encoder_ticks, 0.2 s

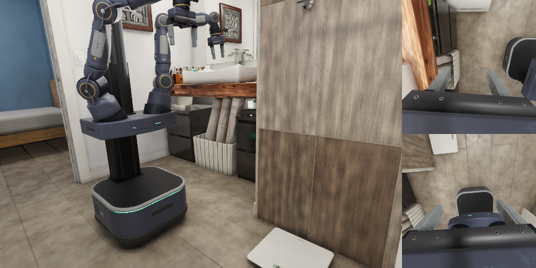R joints -42 39 3 49 -17 106 42, 444 44 999, 0 0 -100, 0 -100 0, 110. L joints 67 -12 7 78 -11 88 -66, 187 563 989, 3 15 -99, -7 -99 -15, 72. Torso joints 291. Camera 1178 -605 853, -69 68 -24, 71 70 -5
1570,2494,2079,2602,1860,3253,2522,110,2810,1912,2131,2933,1922,3049,1298,72,291

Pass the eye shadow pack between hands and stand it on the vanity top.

1570,2494,2079,2602,1860,3253,2522,110,2802,1970,2126,2906,1898,2960,1285,61,291
